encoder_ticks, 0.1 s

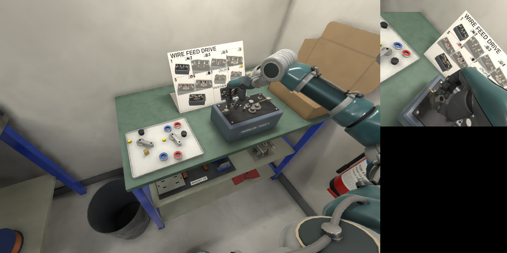R joints 43 78 -35 103 80 -65 6, 529 -369 1032, -1 0 -100, 97 25 -1, 11, tips 15 32 124, 23 58 125, 6 59 125, -10 43 56, -22 42 51. Torso joints 721. Camera 127 -34 1441, 63 -24 -74, -36 -93 0
2539,2933,1655,3221,2954,1313,2116,11,15,32,124,23,58,125,6,59,125,-10,43,56,-22,42,51,721

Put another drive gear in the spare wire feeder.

2525,2953,1665,3141,2988,1331,2058,0,16,44,121,22,52,123,5,52,122,-10,43,55,-22,42,51,721
